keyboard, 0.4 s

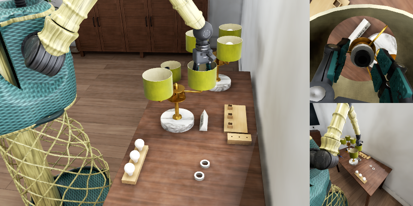R 180 660 1242, 0 100 -1, -97 0 -23, 50. Base. Camera 937, -4 53 84, 100 7 0

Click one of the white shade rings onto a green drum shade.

> r4 x20
